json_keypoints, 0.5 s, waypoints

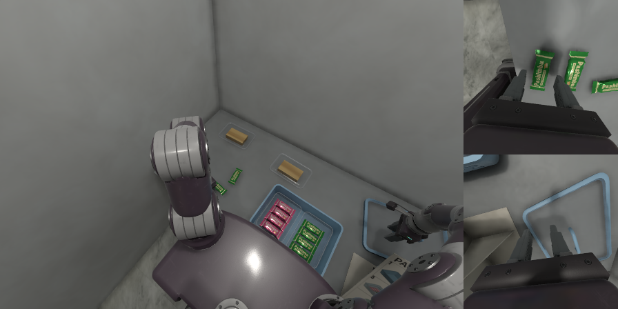R 502 -374 134, 0 -1 -100, 100 -5 0, 38. L 224 351 46, 0 0 -100, 97 -23 0, 56. Base. Camera 0 41 934, 45 33 -83, 58 -81 0
{"right": {"points": [501.7, -372.6, 253.6, 472.8, -372.3, 133.6, 530.7, -375.0, 133.7]}, "left": {"points": [223.8, 350.9, 166.0, 261.1, 342.1, 46.1, 186.7, 359.6, 46.0]}, "base": [0.0, 0.0, 0.000]}

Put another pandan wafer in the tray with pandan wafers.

{"right": {"points": [501.2, -371.7, 253.9, 473.2, -371.3, 133.7, 531.0, -374.1, 134.1]}, "left": {"points": [223.7, 351.3, 137.0, 261.2, 342.7, 17.1, 186.8, 360.2, 17.0]}, "base": [0.3, 0.2, 0.000]}
